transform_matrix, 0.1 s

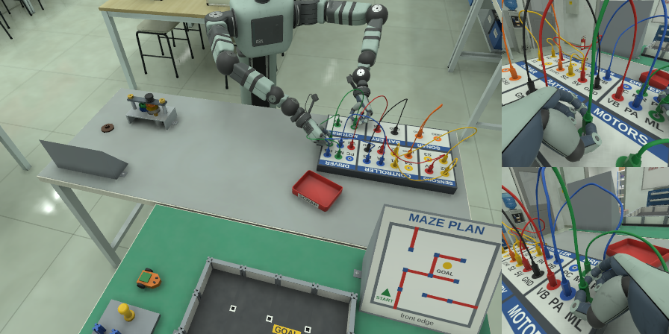R 694 98 61, 22 81 -55, 97 -25 3, 2, tips 14 28 90, 15 48 91, 6 38 52, -8 37 46. L 629 217 60, 36 -69 -62, -86 -50 6, 3, tips 15 -27 90, 17 -47 91, 6 -38 52, -8 -36 47. Base. Camera 1552 -367 925, -68 12 -73, 23 97 -5
right matrix: 0.110 0.969 0.221 0.694 0.538 -0.245 0.807 0.098 0.836 0.030 -0.548 0.061; gripper: 0.002; thumb: 0.014 0.028 0.090; index: 0.015 0.048 0.091; middle: 0.006 0.038 0.052; ring: -0.008 0.037 0.046
left matrix: 0.351 -0.863 0.364 0.629 -0.515 -0.503 -0.694 0.217 0.782 0.056 -0.621 0.060; gripper: 0.003; thumb: 0.015 -0.027 0.090; index: 0.017 -0.047 0.091; middle: 0.006 -0.038 0.052; ring: -0.008 -0.036 0.047
base: 0.000 0.000 0.000

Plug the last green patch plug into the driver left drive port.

right matrix: 0.110 0.969 0.221 0.694 0.538 -0.245 0.806 0.099 0.836 0.030 -0.548 0.054; gripper: 0.000; thumb: 0.015 0.035 0.087; index: 0.016 0.042 0.088
left matrix: 0.351 -0.863 0.364 0.629 -0.516 -0.502 -0.694 0.217 0.782 0.056 -0.621 0.054; gripper: 0.000; thumb: 0.016 -0.034 0.087; index: 0.017 -0.041 0.087; middle: 0.006 -0.037 0.053
